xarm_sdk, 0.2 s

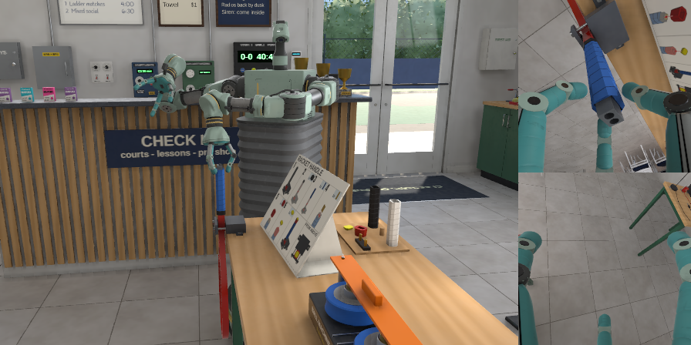R 391 -410 441, 81 7 -59, 3 -100 -8, 142, tips 0 -82 147, 71 41 147, -71 41 147. L 548 -25 225, 22 20 -95, -55 84 5, 45, tips 0 31 146, 26 -15 146, -27 -16 146. Base. Camera 1853 718 598, -88 -40 -25, -41 91 -1
right.set_servo_cartesian([390.8, -409.9, 440.6, -172.7, -53.6, -4.0])
right.set_gripper_position(850)
right.move_thumb(0.0, -81.8, 146.7)
right.move_index(70.7, 40.8, 146.7)
right.move_middle(-70.7, 40.8, 146.7)
left.set_servo_cartesian([548.3, -25.0, 224.9, 177.1, 17.1, -147.7])
left.set_gripper_position(272)
left.move_thumb(0.0, 30.7, 146.2)
left.move_index(26.4, -15.4, 146.1)
left.move_middle(-26.7, -15.7, 146.1)
base.move(0.0, 0.0, 0.0)

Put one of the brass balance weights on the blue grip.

right.set_servo_cartesian([390.6, -409.9, 440.7, -172.7, -53.7, -3.9])
left.set_servo_cartesian([545.8, -20.9, 285.3, 177.3, 17.1, -147.7])
left.set_gripper_position(145)
left.move_thumb(0.0, 19.1, 146.3)
left.move_index(17.0, -9.2, 146.1)
left.move_middle(-17.3, -9.4, 146.1)
base.move(0.1, 0.0, 0.0)
